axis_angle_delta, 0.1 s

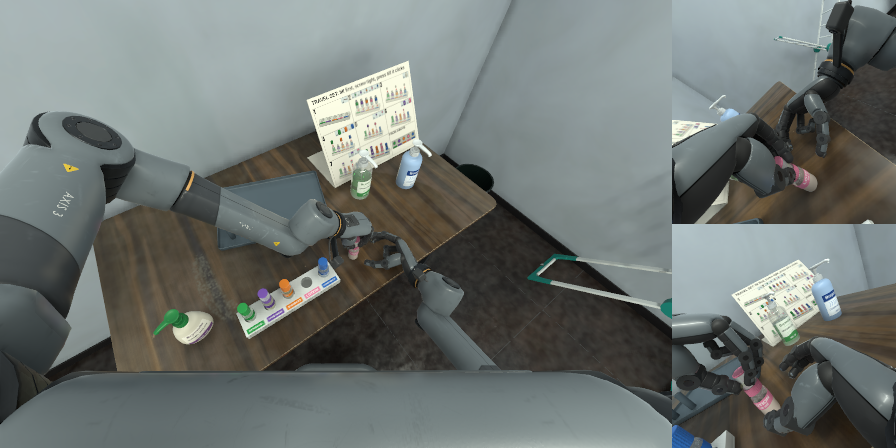R 467 -103 55, 24 88 -40, 97 -26 1, 62, tips 17 7 123, 27 86 125, 6 86 125, -13 40 67. L 467 -57 95, 8 -2 -100, -49 87 -6, 10, tips 17 -34 123, 24 -55 123, 6 -66 123, -14 -43 56. Base. Head 0 57. Camera 118 0 727, 55 0 -84, 0 -100 0

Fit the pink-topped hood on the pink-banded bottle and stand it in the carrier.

right position: 0.1 0.0 -0.1; rotation: 0.07 0.55 0.83 0.2; gripper: 6.2; thumb: 0.0 0.0 0.0; index: 0.0 0.0 0.0; middle: 0.0 0.0 0.0; ring: 0.0 0.0 0.0
left position: 0.0 0.2 0.1; rotation: 0.40 0.90 0.14 0.6; gripper: 0.0; thumb: 0.2 -2.0 -0.7; index: -0.1 0.6 -0.3; middle: 0.0 1.1 -0.3; ring: 0.0 0.0 0.0
base: 0.0 0.0 0.0
